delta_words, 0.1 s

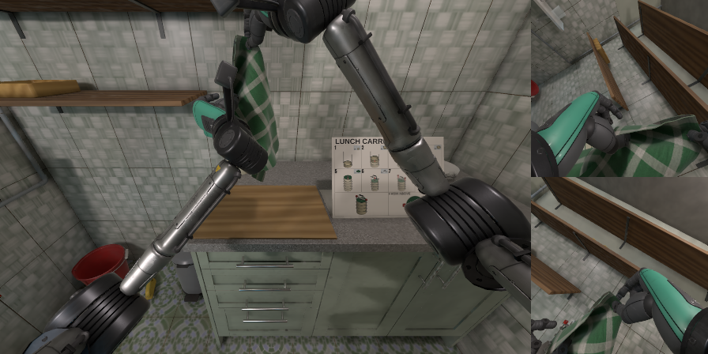R -33 -46 482, -30 53 79, -20 -85 50, 0, tips 16 41 123, 16 55 124, 7 45 63, -10 43 56, -22 42 51. L -96 63 481, 21 -19 96, 98 -1 -21, 17, tips 15 -24 124, 16 -69 125, 6 -44 74, -10 -40 66, -21 -39 59. Base. Head 0 27. Camera 1405, 0 50 87, 100 0 0

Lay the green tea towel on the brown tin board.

R right 0t501513495i502487495m500500500r500500500l500500500 L right 1 up 1 away 1t500500500i500500500m500500500r500500500l500500500 E500501
